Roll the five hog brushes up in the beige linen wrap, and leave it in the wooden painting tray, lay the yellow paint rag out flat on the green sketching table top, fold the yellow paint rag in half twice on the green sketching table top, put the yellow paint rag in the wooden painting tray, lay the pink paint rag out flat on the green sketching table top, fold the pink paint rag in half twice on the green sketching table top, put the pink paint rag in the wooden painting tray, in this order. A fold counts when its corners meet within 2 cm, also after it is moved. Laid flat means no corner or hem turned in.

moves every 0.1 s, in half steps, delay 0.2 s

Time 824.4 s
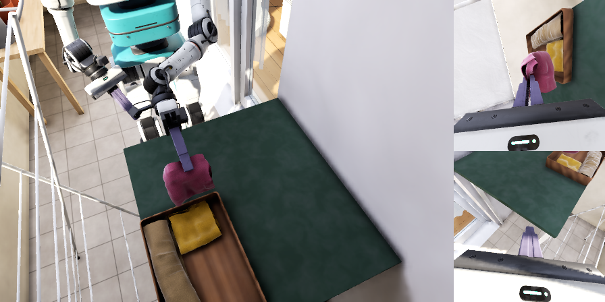C555 R417679413552577463438504422000e344671488 L472652341535537414485593534006e476635470

B554500500
B560500500
B563500500
B562500500
B559500500
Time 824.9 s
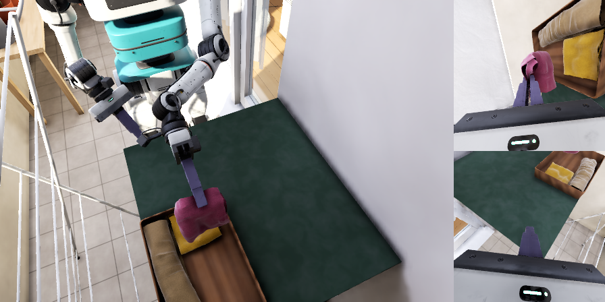C555 R426680390552577463438504422000e354671464 L482652318535537414485593534006e486635446

B553500500
B545500500
B536500500
B524500500
B511500500
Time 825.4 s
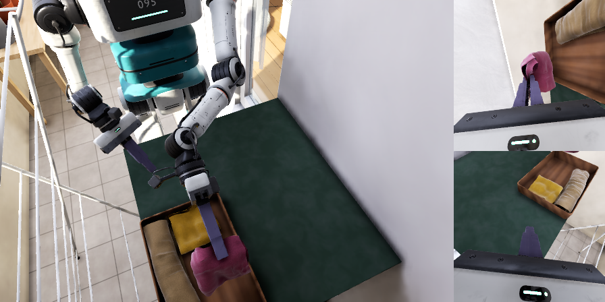C555 R439680359552577464438505422000e365671435 L494653288535538414485593535006e497635417

hold
hold
hold
hold
hold
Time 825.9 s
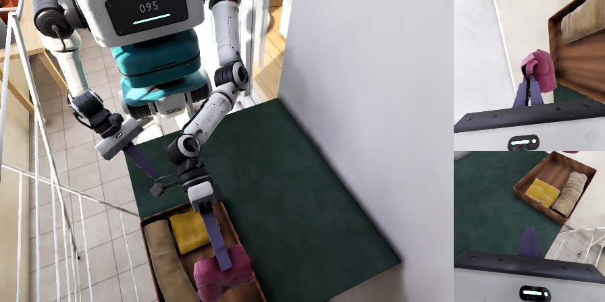C555 R440680356552577463438505422000e368671429 L496652284535537414485593534006e500635411

hold
hold
hold
hold
hold
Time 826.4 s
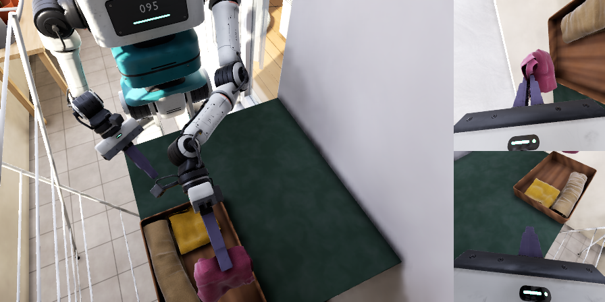C555 R440680356552577463438505422000e368671429 L496652284535538414485593534006e500635411

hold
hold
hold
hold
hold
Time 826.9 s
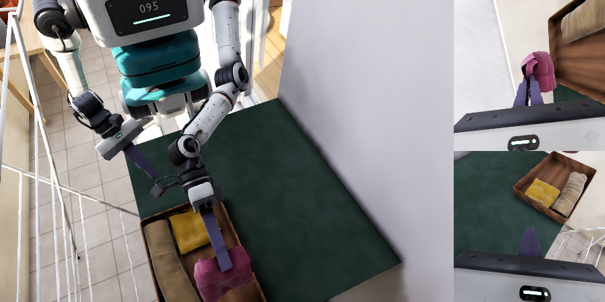C555 R440680356552577463438505422000e368671429 L496652284535538414485593534006e500635411

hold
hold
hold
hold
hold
